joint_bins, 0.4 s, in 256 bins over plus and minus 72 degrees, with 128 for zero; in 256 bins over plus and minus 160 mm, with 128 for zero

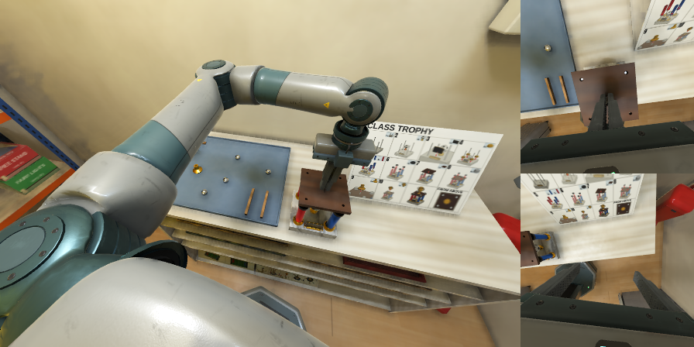R joints 118 59 -93 106 -70 106 -131, 527 -373 355, 0 0 -100, 0 -100 0, 128. L joints 92 19 -85 113 -86 95 -70, 497 10 187, 0 0 -100, 26 -96 0, 5. Torso joints 683. Head 28 49. Camera 125 35 605, 58 31 -75, 47 -88 0

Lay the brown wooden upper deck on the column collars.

128 128 128 128 128 128 128 255 127 128 127 128 127 127 128 0 128 128 128
